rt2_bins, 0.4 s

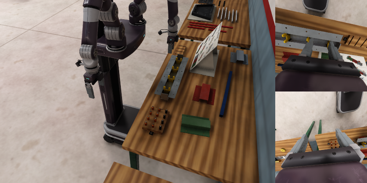R 113 -544 1168, 0 -1 -100, 0 100 -1, 94. L 344 131 1065, 0 1 -100, 0 100 1, 50. Base. Camera 601 -1171 1855, -28 68 -68, 93 36 -2

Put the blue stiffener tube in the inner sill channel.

0 125 128 128 128 127 128 0 125 128 129 128 127 128 118 139 125 128
